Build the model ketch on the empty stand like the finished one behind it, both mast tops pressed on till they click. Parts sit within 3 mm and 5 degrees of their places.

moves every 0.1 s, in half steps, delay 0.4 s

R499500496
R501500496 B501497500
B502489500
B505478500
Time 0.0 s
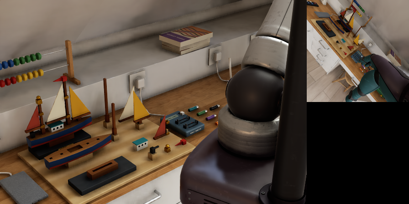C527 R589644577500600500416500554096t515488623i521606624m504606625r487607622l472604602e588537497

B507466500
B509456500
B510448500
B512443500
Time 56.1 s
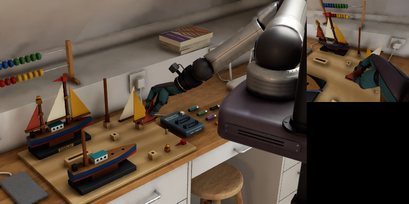C527 R496688605456582464436499576000t516540624i524553625m507552625r490543556l478542551e608594597

R414438393504500501500e414492518
R414442393e400494515
R414444393e396496513
R413446391502498501500e386496507
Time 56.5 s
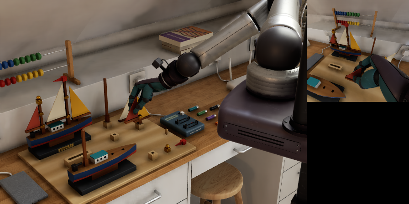C527 R483677589456583465435498576000t516540624i523553625m507552625r490543556l478542551e601591599

R413448391e375490500
R413452389e369492493
R413458389502500501500e363496485
R417470397e367504477
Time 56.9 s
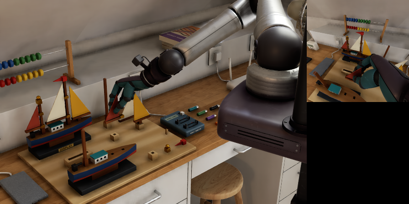C527 R468668572456583466435496576000t516540624i524553625m507552625r490543556l478542551e586590602

R427480408e383510475
R446496432e413516479
R464508454e439522484
R483512476e466518491
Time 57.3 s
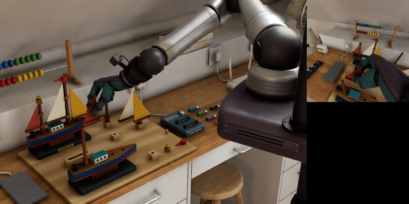C527 R454661555456583467435495576000t516540624i524553625m507552625r490543556l478542551e565588602

Re487512497
hold
hold
hold
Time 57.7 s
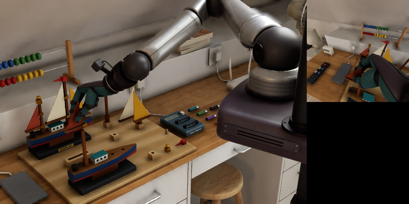C527 R444660544455583467435495576000t516540624i524553625m507552625r490543556l478542551e549590598

hold
hold
hold
R504498501
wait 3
R502500499
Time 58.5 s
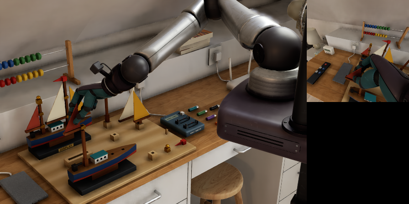C527 R444661543455583467435495576000t516540624i524553625m507552625r490543556l478542551e547592598

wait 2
R502502499501500502500
R504506499501500504500
R504508499t502514495i499495498m498492496
R504510499501500504500
R502508499
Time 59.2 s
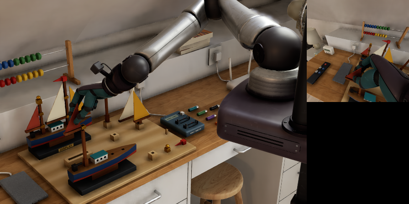C527 R444661543455583467435495576000t516540624i524553625m507552625r490543556l478542551e548592598

R502508499
Ri499494498m500494497
R502504499
hold
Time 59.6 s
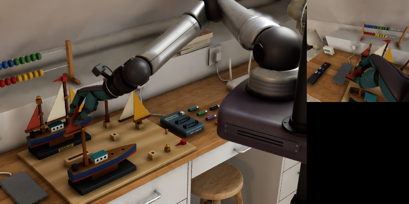C527 R444663543454583468435493576000t516540624i524554625m506552625r490543556l478542551e548593598

hold
hold
R502496499
R502492499
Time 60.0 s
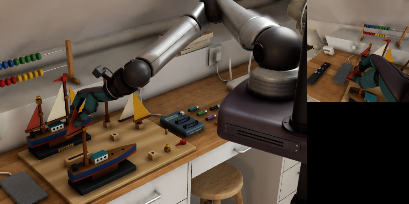C527 R444663543453583468435493576000t517540624i524554626m507552625r490543556l478542551e548595598

hold
hold
hold
hold
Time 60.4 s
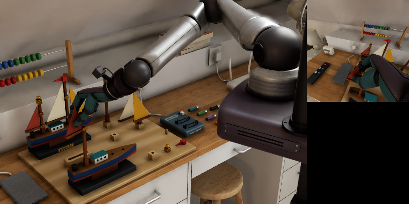C527 R444663543454583468435493576000t517540624i524554626m507552625r490543556l478542551e548595598

hold
R502496501498496507500
R504494501496492514500t500513495
R507492502494490516500
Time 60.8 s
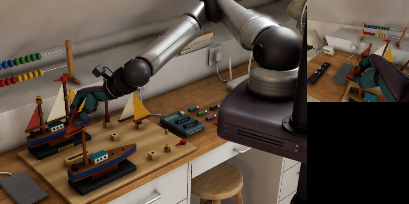C527 R444663543453582468435493576000t517540624i524554626m507552625r490543556l478542551e548594598

R507490502494490516500
hold
hold
hold
R502498499501500502500
